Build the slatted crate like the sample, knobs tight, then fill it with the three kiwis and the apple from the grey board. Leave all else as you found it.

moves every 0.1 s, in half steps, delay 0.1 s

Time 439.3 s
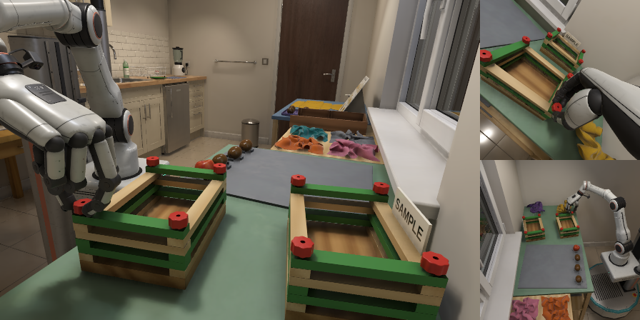C518 R439555361500600501598500482018t518546676i534584678m509586678r486560580l469559572e396483462

R500496500498536501500
R500496500498536501500t509530490i496486495m500486494
R500496500497538500500t511533488i496485494m500484493
R500496500497538500500t513536486i496483494m499482492
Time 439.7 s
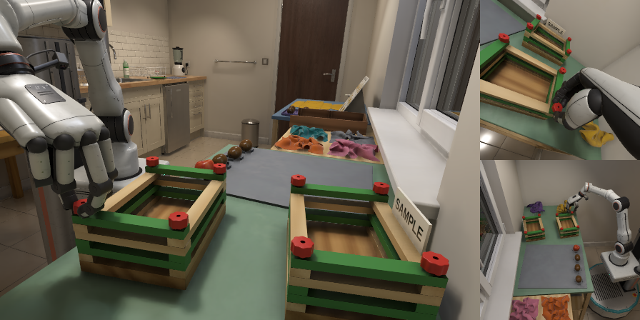C518 R439555361500600502590501456016t516547676i535583678m509585678r486561579l469559572e396479471

R500496500497536500500
R500496500497538500500t514536486
R498496501498538501500i495484493
R498496501498536501500
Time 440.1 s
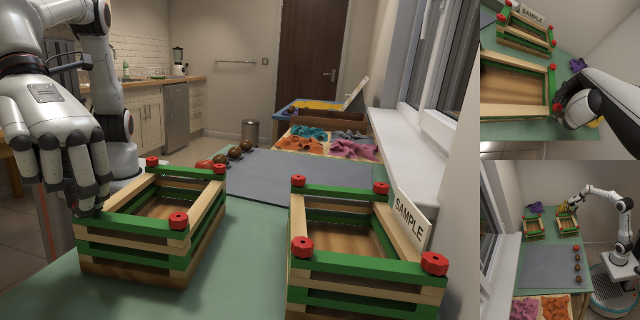C518 R439555361501600501574500433015t516548676i535582678m508585678r486561579l469559572e396475479

R498496501498538501500t515536486i495483493m500482491
R498496501498536501500
R500496500498528501500
R500496500498518501500t516536485
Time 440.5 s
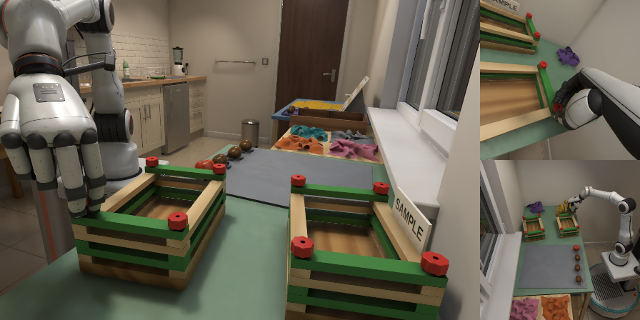C518 R439555361501600501555500416015t516548676i534583678m508586678r486561579l469559572e397473485

R498496501500514503500
R498496501500514503500
R498496501498514501500t517536486m499481491
R497496500500514500500
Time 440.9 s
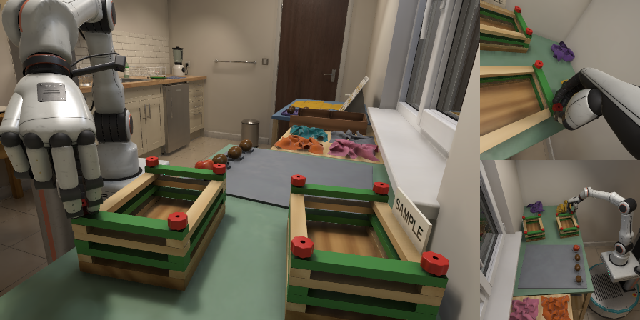C518 R439555361500600501546500411015t516548675i534582677m509586678r486561579l469559572e397472487

R497496500500514500500
R498496501500514500500t518536485
R500498503500498500500
hold
